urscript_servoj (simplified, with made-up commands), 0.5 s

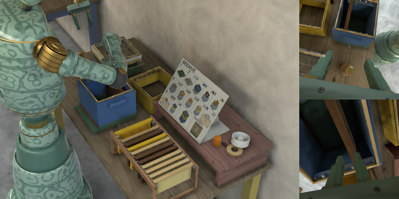R joints 60 12 -76 90 101 -131 37, 417 -45 223, -2 -17 -99, 99 -12 0, 21. L joints 37 62 -27 115 132 -102 -19, 400 251 385, 0 -58 -82, -100 0 0, 62. Torso joints 372. Base. Camera -416 -1767 1664, 40 66 -64, 86 -51 0
right: servoj([1.0389, 0.2082, -1.3270, 1.5719, 1.7577, -2.2860, 0.6423])
right: rq_move(207)
left: servoj([0.6534, 1.0897, -0.4666, 2.0100, 2.2976, -1.7871, -0.3308])
left: rq_move(111)
set_torso([0.372])
set_base([0.000, 0.000, 0.0000])

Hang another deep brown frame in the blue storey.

right: servoj([1.0375, 0.5166, -1.2952, 1.8023, 1.8715, -2.2559, 0.9461])
left: servoj([0.6528, 1.0895, -0.4668, 2.0104, 2.2962, -1.7869, -0.3307])
